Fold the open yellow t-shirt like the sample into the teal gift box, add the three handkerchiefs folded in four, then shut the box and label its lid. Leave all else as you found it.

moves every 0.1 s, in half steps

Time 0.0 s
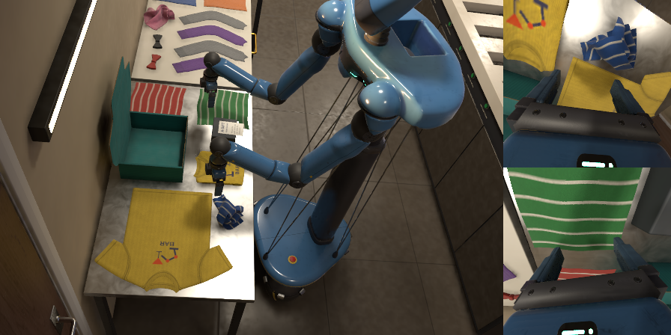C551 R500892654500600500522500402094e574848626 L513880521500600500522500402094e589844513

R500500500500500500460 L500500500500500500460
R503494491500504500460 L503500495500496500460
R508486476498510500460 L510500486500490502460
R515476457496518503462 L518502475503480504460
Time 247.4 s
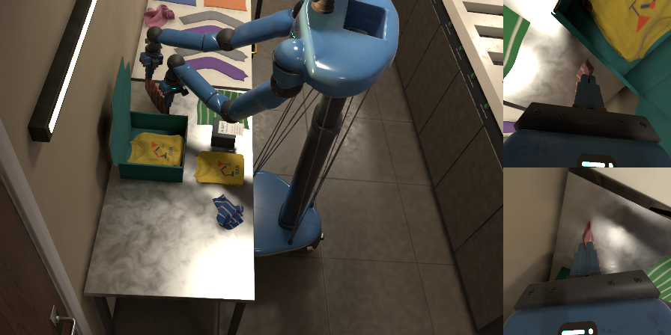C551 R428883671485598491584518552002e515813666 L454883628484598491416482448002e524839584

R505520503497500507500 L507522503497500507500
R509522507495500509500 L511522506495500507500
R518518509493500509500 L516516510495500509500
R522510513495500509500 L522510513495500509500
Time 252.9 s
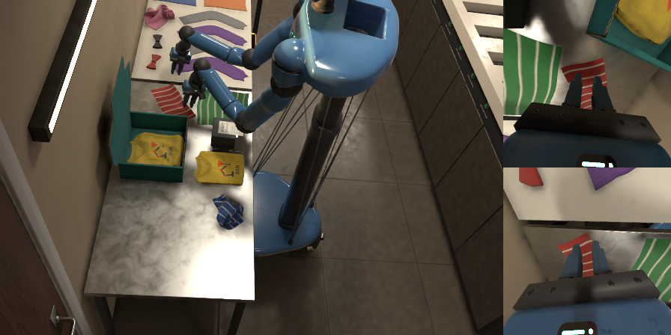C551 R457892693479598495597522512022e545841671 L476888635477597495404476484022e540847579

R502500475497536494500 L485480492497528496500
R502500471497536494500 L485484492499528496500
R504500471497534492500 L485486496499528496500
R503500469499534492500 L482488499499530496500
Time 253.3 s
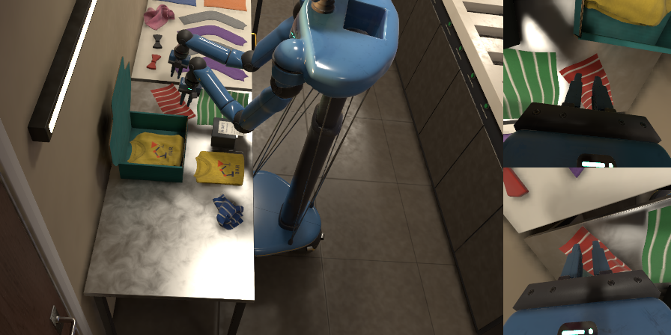C551 R457893687483599498597517485022e544841668 L472884634479598499402479506022e538846579

R503500469499536494500 L479490497499530496500
R504500471497536494500 L478494499499530496500
R506502471497534492500 L474498502497530496500
R506504471497532492500 L468500505497530496500
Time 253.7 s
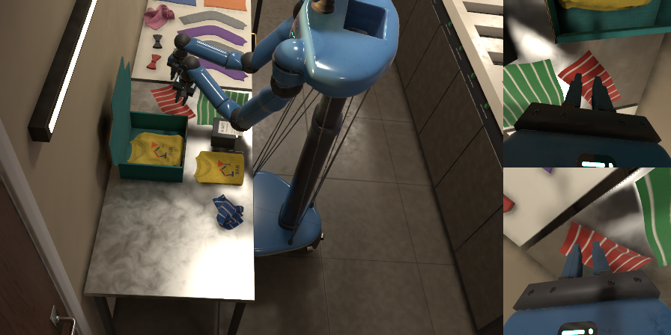C551 R458893681488599501590511459022e544841665 L467883634483598502406483528022e534845580

R508506472497532494500 L461500510499532496500
R510510472497532494500 L458504515499532496500
R511514470497532494500 L452506518499532496500
R513518468499532492500 L448506520499534496500
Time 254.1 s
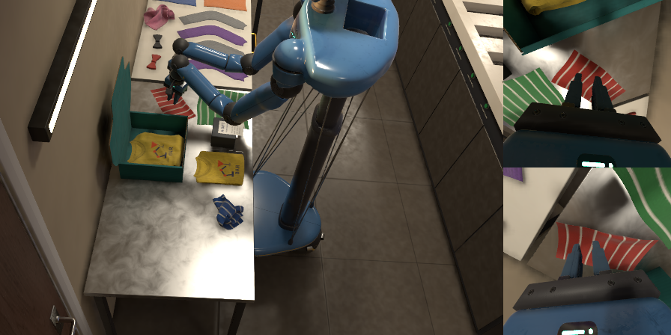C551 R460895674493600501578507437022e544841662 L458884637487599505415486551022e526840583

R513520468499532492500 L443508523499532496500
R513520468497532494500 L440512528499532496500
R515522467497532494500 L440512530500532498500
R512518474497526494500 L451510524500526498500
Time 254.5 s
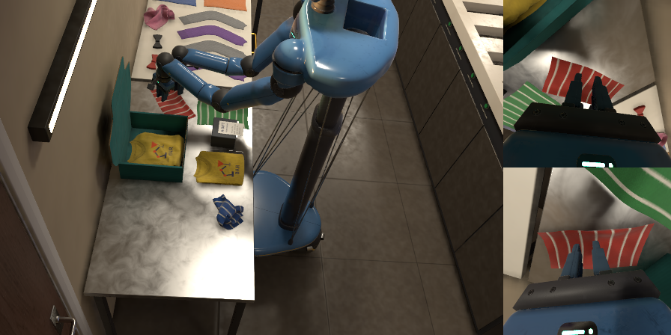C551 R463900667498600501560502420022e544842660 L444886643492599507430489571022e513828590

R509512480499518496500 L464508518500518498500
R504506489500510498500 L481504509
hold
hold
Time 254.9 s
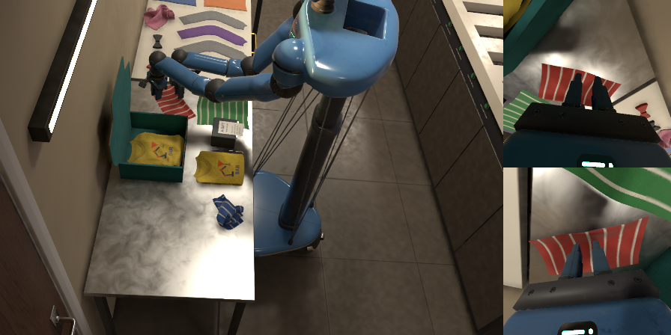C551 R464902665500600501552501415022e544842659 L440888645494600508436490576022e508821593

hold
R500502500500500500528
R500506498
R500512498500502500500
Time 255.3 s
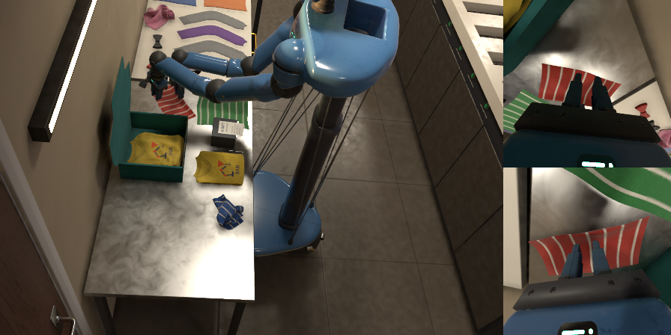C551 R464902664500600501552500415022e544842659 L440888645493599508436490576022e508821593

R502516498500504502500
R502516498500504502500
R502516498500504500500
R500516498500504500500
